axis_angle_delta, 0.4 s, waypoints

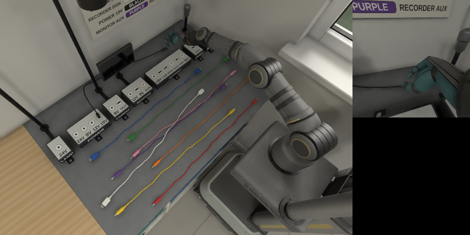R 778 -43 855, 40 59 -70, 83 -55 2, 6, tips 13 25 103, 14 51 104, 5 37 62. Base. Camera 205 499 1655, 29 -34 -90, -70 -72 5

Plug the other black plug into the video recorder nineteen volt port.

position: 0.3 -0.1 -0.1; rotation: 0.26 -0.38 -0.89 1.1; gripper: 1.2; thumb: -0.1 -0.3 0.1; index: -0.1 0.6 0.1; middle: 0.0 0.0 0.1
base: 0.0 0.0 0.0
